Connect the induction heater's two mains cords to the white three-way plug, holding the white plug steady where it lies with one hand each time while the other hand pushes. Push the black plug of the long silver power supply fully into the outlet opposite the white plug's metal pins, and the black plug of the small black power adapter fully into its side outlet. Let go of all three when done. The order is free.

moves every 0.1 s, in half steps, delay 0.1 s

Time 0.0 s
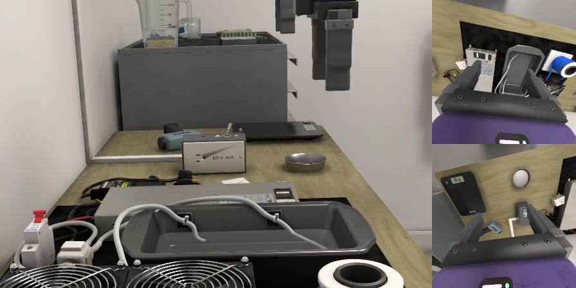C514 R531516560500600500499500400094e597423573 L532527441500600500499500400094e595428442

hold
R498502499
R496506492499504502500
R491512479494508505500
R485522465490512508500
R482530453486518510500
R476534440482524512500e484516499
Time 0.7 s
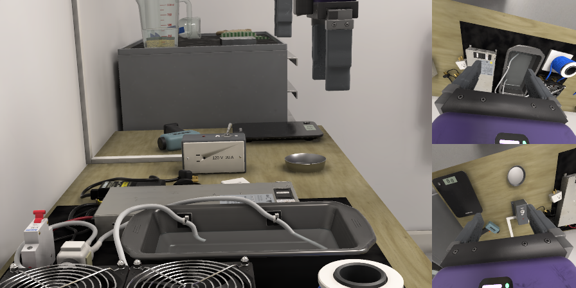C514 R529519555496600496493496400094e595424572 L532527441500600500499500400094e595428442

R475538428478530511500e480520501
R471540419472536512500e478522497
R471542409466540513500e476524496
R473540403463546511500e476528496
R475534400458552507500e475530494
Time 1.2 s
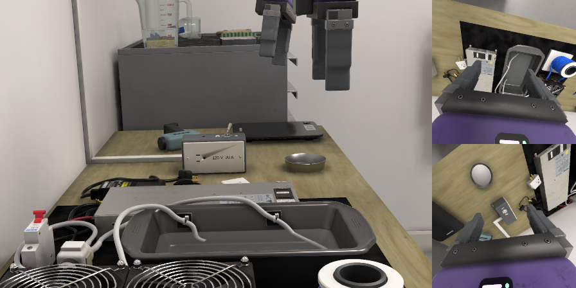C514 R522529535481595476466471411094e589429571 L532527441500600500499500400094e595428442

R477530401454556507500e473532496
R480526403450560502500e473536496
R483520410445562498500
R486514419445564495500
R489508429442566491500e475540494
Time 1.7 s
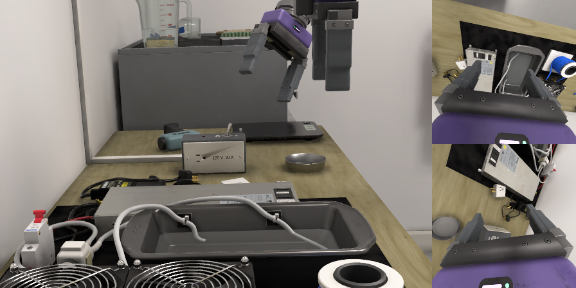C514 R516537508459578453430440461094e582439569 L532527441500600500499500400094e595428442

R493504441441566490500e476540493
R496502453442564489500e478542497
R497502469445560488500e481542496
R501500478446558489500e482540497
R504498488449554489500e484542499
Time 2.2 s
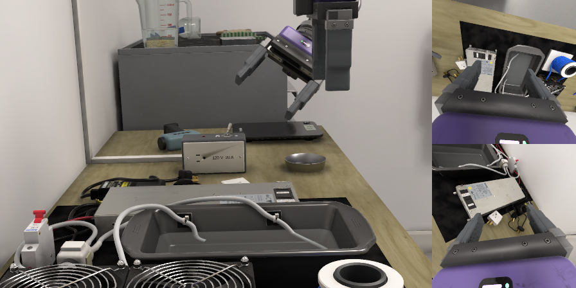C514 R514539493434556450425449541094e576450567 L532527441500600500499500400094e595428442

R507498497454550489500e487536498
R508498503457546492500e489532495
R507498507463540494500e491528496
R509502509470534494500e492526497
R509500509475528494500e494522498
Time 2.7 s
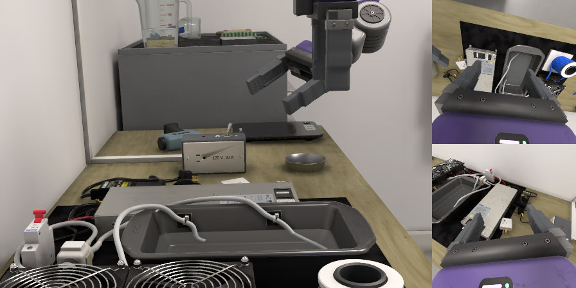C514 R516538492418544463452483586094e572460566 L532527441500600500499500400094e595428442

R509500509480520498500e496516502
R505500506487514498500e498508496
R502500504494508498500e498508499
R500498500497504500500
hold
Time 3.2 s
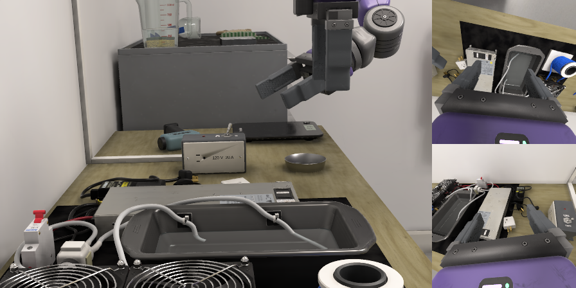C514 R518538494414541471468500595094e571464566 L532527441500600500499500400094e595428442

hold
R500500500500500500484 L475504522497492505489
R500500500500500500469 L449508545493486510478
L435508557491480513500
R499500502500500500460 L431508559491474516475
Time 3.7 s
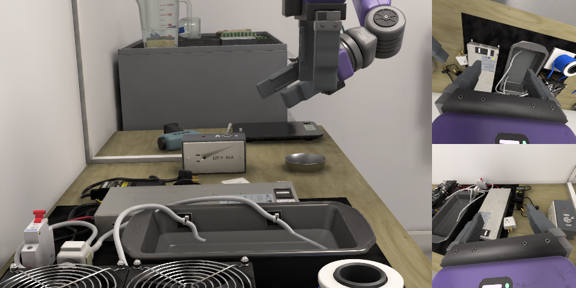C514 R518538494413541471469500595094e571464566 L527528446496600497504498400087e592429446

R500500500500500500463 L430508561492472519500
R500500500500500500462 L432508562492474521489
L432508565492474521500
L434508566493474520489
L437508568495474521500
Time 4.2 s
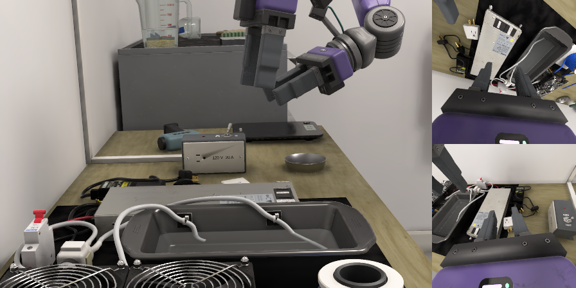C514 R517538494413541471469500595032e571464566 L508530463481597487530493405051e583435463

L439508570496474524496
L442508572496474524500
L447508573496474524500
L451506570498476523500
L456506567500478524500
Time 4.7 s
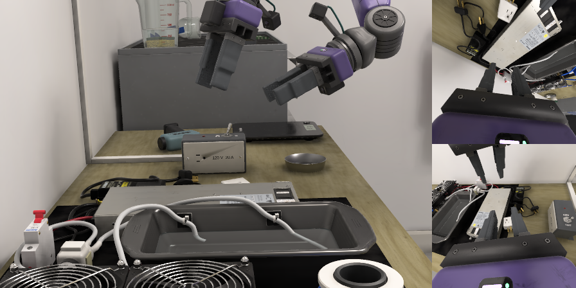C514 R517538494413541471469500595032e571464566 L491532483466591476554498416036e577446484

L464504555499480522500
L472504544499484516500
L479502529499492509500
L488502521
L493502510502500501500
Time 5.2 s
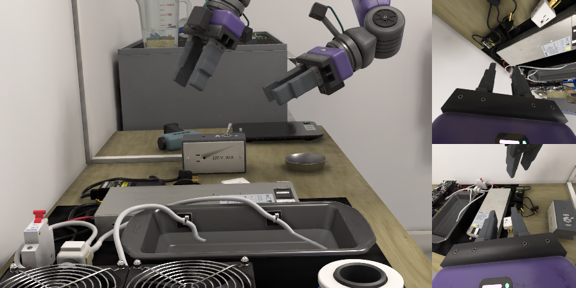C514 R517538494413541471469500595032e571464566 L482533497456584469566507426036e576458497

hold
hold
hold
R500504500 L500502500
R500512500e501508498 L500512500e500512497
R500526500e501522498 L500526500e500526497
